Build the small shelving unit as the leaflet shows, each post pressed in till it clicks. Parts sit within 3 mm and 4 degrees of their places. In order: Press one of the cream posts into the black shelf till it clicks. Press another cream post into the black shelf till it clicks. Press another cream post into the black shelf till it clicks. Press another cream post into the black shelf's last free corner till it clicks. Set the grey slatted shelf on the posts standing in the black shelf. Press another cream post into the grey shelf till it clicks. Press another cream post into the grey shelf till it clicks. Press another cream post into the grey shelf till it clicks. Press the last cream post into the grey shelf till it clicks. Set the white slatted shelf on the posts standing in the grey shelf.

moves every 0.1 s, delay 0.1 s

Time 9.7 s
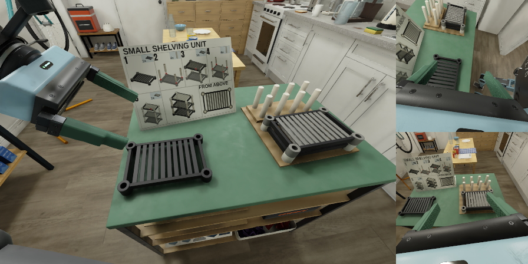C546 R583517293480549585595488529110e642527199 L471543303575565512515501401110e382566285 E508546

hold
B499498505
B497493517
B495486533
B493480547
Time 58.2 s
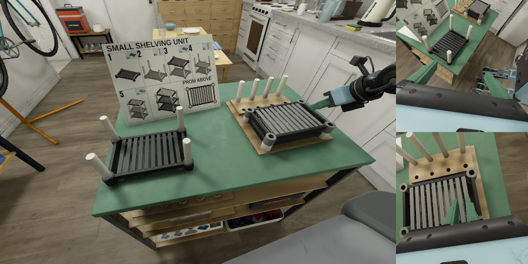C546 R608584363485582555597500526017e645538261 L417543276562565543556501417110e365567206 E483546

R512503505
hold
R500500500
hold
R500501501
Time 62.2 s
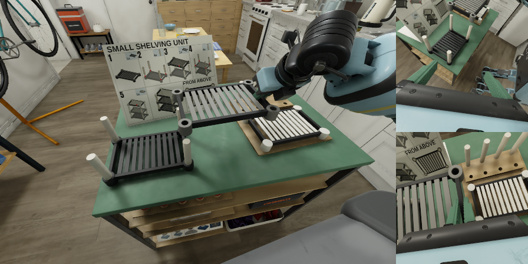C546 R543566351488582555598499522009e617551301 L417543276562565543556501417110e365567206 E483546

R450499487e458500525
R450502487e458491522
R450503487e463481518
R450503486e461477515
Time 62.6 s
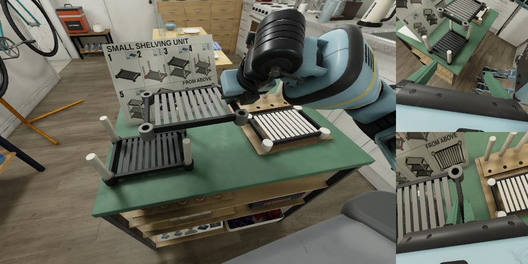C546 R521566346488583555598500521009e599550312 L417543276562565543556501417110e365567206 E483546

R452504487500500502500e459481512
R455505487e461486510
R464503490e468486506
R475501493e478491503
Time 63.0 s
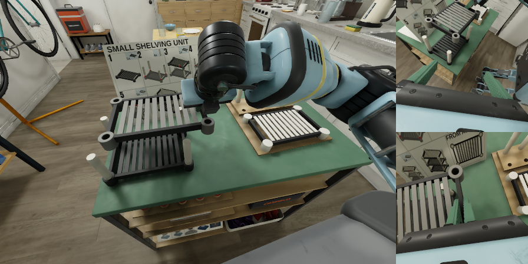C546 R500568340488582555598500520009e581541318 L417543276562565543556501417110e365567206 E483546

R487499497
hold
hold
hold
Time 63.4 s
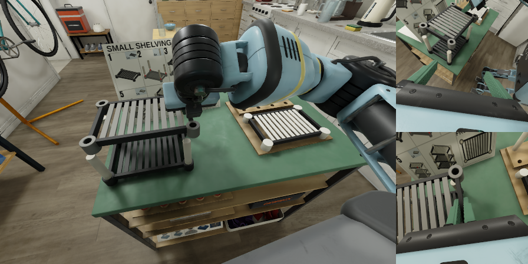C546 R493568339488582555598500521009e574539319 L417543276562565543556501417110e365567206 E483546

R493503498
R487507496
R489509497
R494509498
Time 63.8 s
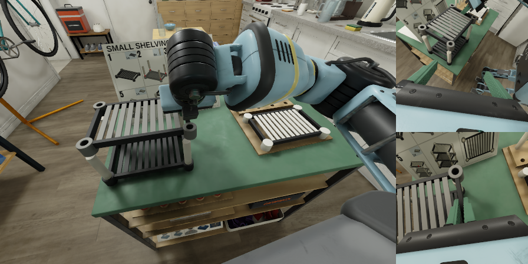C546 R491570338488582555598500521009e572540319 L417543276562565543556501417110e365567206 E483546

R497509499
R499508499501500501500
R499508500
R500508500
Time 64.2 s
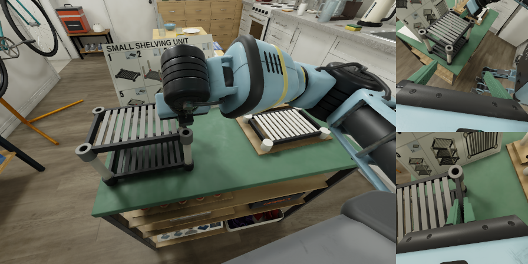C546 R489574337488582556598500521009e570542319 L417543276562565543556501417110e365567206 E483546

R500508500
R500507500500500500500
R500504500
hold
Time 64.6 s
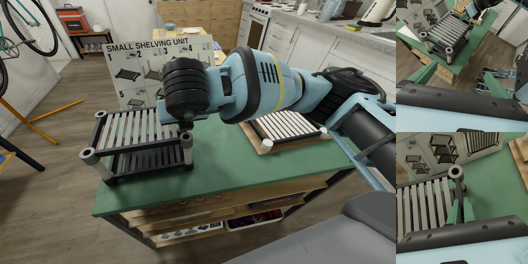C546 R489578337488582556598500521009e570544319 L417543276562565543556501417110e365567206 E483546

hold
R500500500
R500499501500500499510
R500499501500500499508
hold
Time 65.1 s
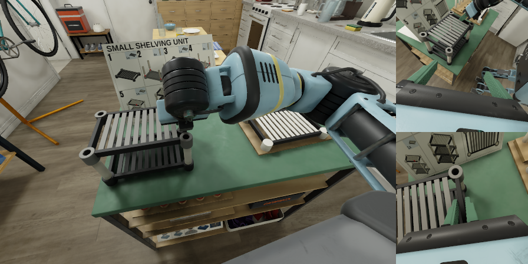C546 R489578338488582556598500521019e570544319 L417543276562565543556501417110e365567206 E483546

hold
R500498500
R500490500
R501481501
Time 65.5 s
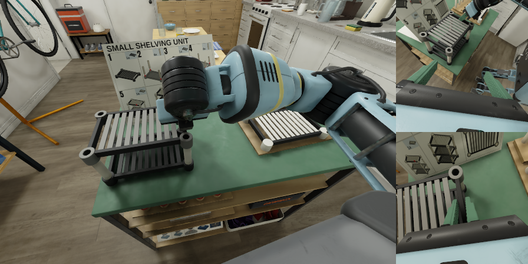C546 R489577338489582556598499521017e570544319 L417543276562565543556501417110e365567206 E483546

R505479506500501500500
R512483513
R522490523501501500500
R530497531501501500531e531499496
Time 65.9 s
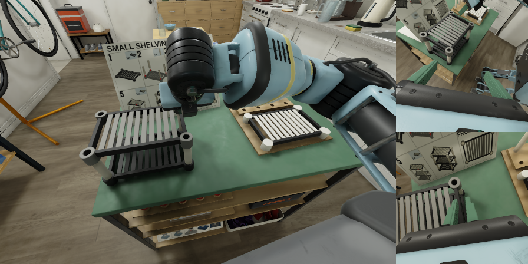C546 R492569342489582556598499520017e572540319 L417543276562565543556501417110e365567206 E483546

R534502536501502501500e534501494
R535504537502502501500e532504493
R535505538502502500500e531505492
R535506538502502500500e526505492
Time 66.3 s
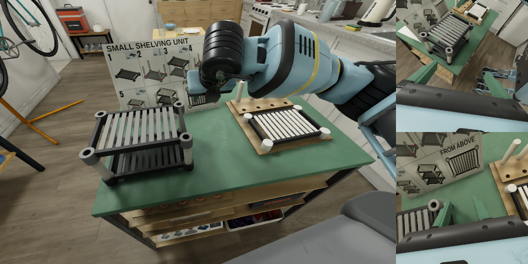C546 R507570357490581558599500517048e586540317 L417543276562565543556501417110e365567206 E483546

R535505538e526504491
R535505537501502500500
R535505537502502501500
R535505537502502501500
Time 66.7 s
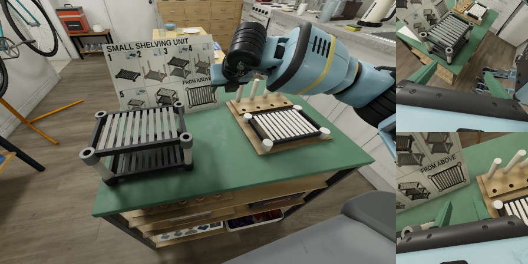C546 R523572374492579560599500514048e597542313 L417543276562565543556501417110e365567206 E483546

R536504538502502500500
R535504537502502500500
R533505535
R530504532502501500500e506498497
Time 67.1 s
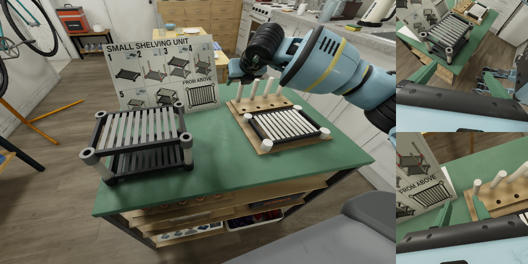C546 R539574391493578562599500512048e603544311 L417543276562565543556501417110e365567206 E483546

R524503526e502499499
R517501517501501501500e502500499
R508502508e500502500
R503500503501501500500e500501500
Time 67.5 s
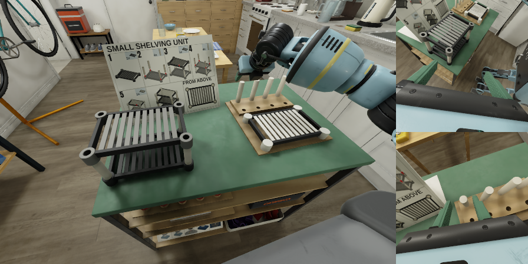C546 R549576400493577564599500510048e604544310 L417543276562565543556501417110e365567206 E483546

hold
hold
R499507503
R498516506
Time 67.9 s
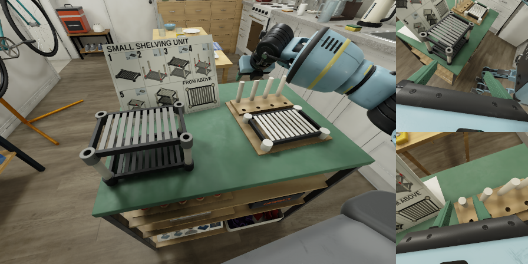C546 R549576401494576564600500510048e604545310 L417543276562565543556501417110e365567206 E483546

R498525509
R498528510500500500496
R499526509
R499522507500500499494
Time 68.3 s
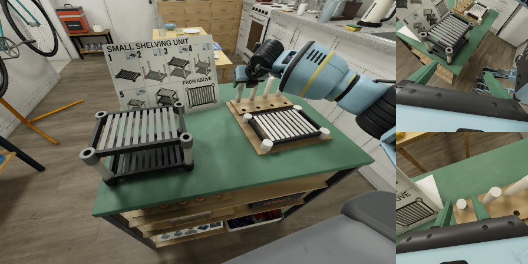C546 R548587405494577564599500510044e601549311 L417543276562565543556501417110e365567206 E483546

R499518506
R499514505
R500508502
hold
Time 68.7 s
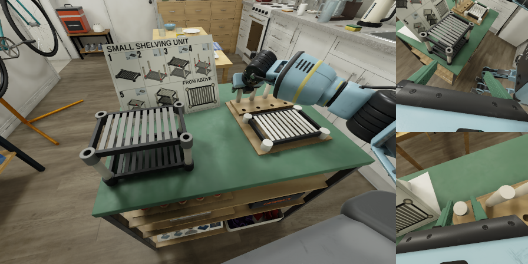C546 R548594407495577564599499510040e599552312 L417543276562565543556501417110e365567206 E483546

hold
R500500500500500501460
hold
hold
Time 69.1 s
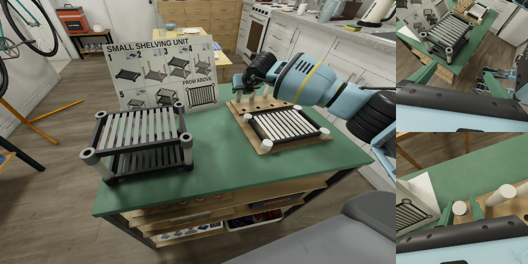C546 R548594407494577564599499510027e599552312 L417543276562565543556501417110e365567206 E483546

hold
hold
hold
R499488500500497500500
R497476499500495500500
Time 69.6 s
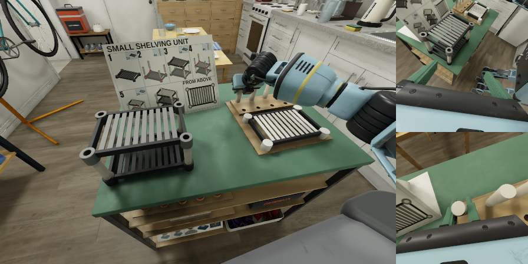C546 R547594407494577564599499511021e599553312 L417543276562565543556501417110e365567206 E483546

R488469493500493500500
R476469486500491500500
R465474480500491500500e496487503
R457480476500492500500
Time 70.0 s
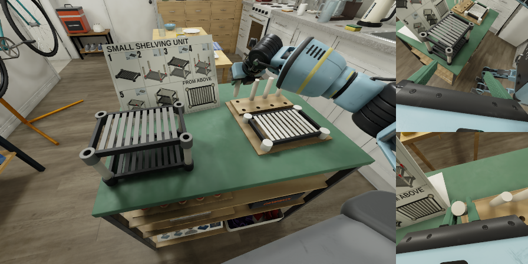C546 R540581403486576563598500522021e600548312 L417543276562565543556501417110e365567206 E483546

R454484474499492500500
R454485473499491500500
R453485473500491500500
R453485473500491500500
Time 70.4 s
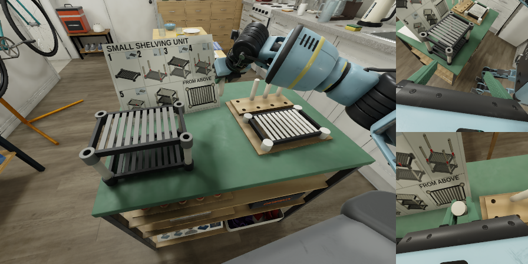C546 R520573391478577560594500534021e595544314 L417543276562565543556501417110e365567206 E483546

R453485473500491500500
R453485473500491500500e478490506
R454485473500491500500
R454485473500491500500
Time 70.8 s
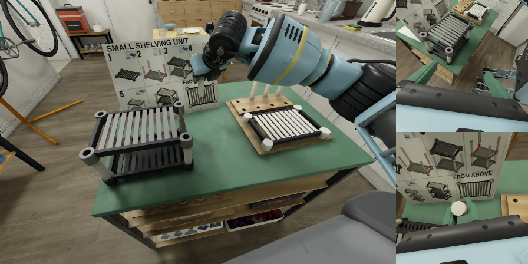C546 R499566380470577557588500547021e585541317 L417543276562565543556501417110e365567206 E483546

R454485473500491500500
R453486472499491500500
R454485472499491500500
R454485473500492501500
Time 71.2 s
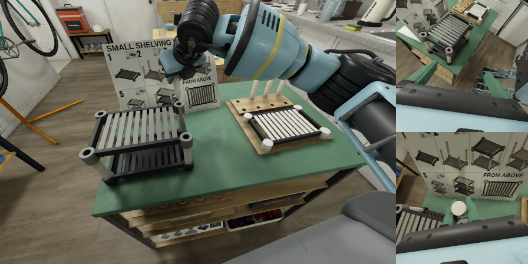C546 R478560368463577552581500558021e572538319 L417543276562565543556501417110e365567206 E483546

R453487473500492501500
R453488472500492500500
R453490472501491500500e465489495
R453493472501491500500
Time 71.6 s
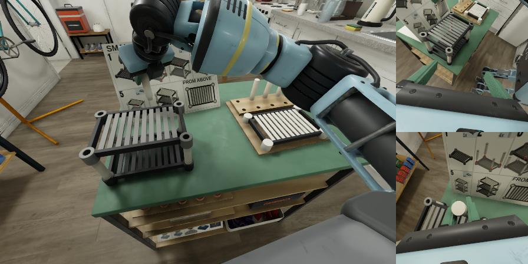C546 R458554356457577547573500568021e556534319 L417543276562565543556501417110e365567206 E483546

R455496473500491500500
R458499474500492501500
R467499480500493501500
R477500486500495500500
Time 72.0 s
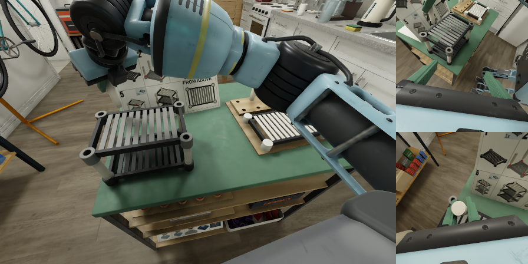C546 R438553344451576541564500577021e541531315 L417543276562565543556501417110e365567206 E483546

R489501493500497500500
R497501498
hold
hold
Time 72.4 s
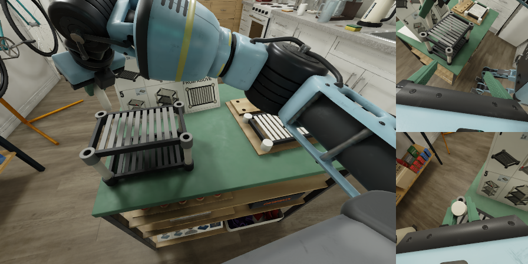C546 R434553342449577540561500579021e536531313 L417543276562565543556501417110e365567206 E483546

R491501504
R482503507
R478506507
R480509507500501501500
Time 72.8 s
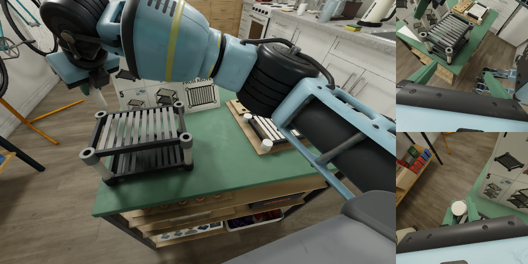C546 R429554344449577539561500579021e532531312 L417543276562565543556501417110e365567206 E483546

R486510505
R493511503
R497510501
R500510500
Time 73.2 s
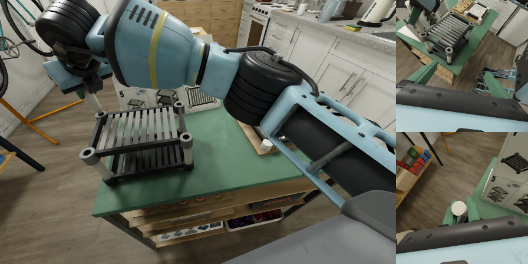C546 R424559346449576540562500579021e526533309 L417543276562565543556501417110e365567206 E483546

R500511500
R500512500
R500513500
R501514500
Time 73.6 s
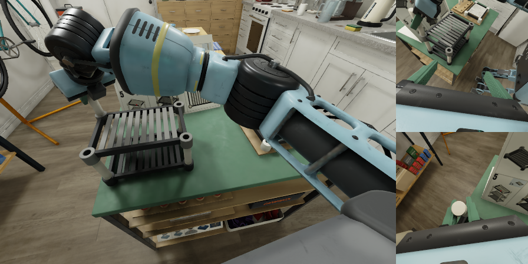C546 R424562346449576540562500579021e526536310 L417543276562565543556501417110e365567206 E483546

R500515500
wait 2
R500507501
R500501501499500499525
R500500500
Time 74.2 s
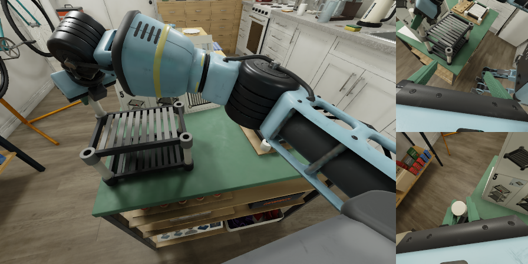C546 R424563346449576540562500579021e526536310 L417543276562565543556501417110e365567207 E483546

R501499500
hold
R501497499500500500500
R504489497500501500500
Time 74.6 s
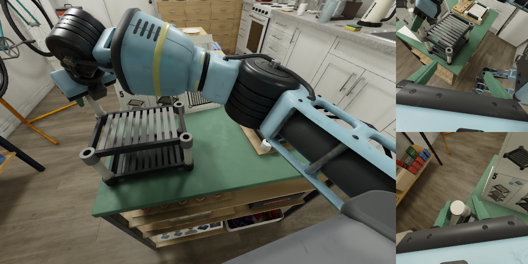C546 R424563346449576540562500579046e526536310 L417543276562565543556501417110e365567206 E483546

R509479495500504500500
R519469493500506500500
R528463493500508499500
R539468497499510499500
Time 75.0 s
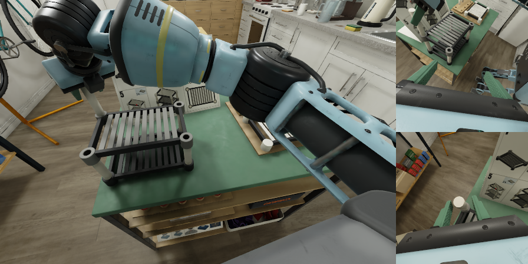C546 R429554343451576543566500575046e530531311 L417543276562565543556501417110e366567206 E483546

R548478502499510500500
R553490508499510500500
R555500512499509499503
R554506515499509499500
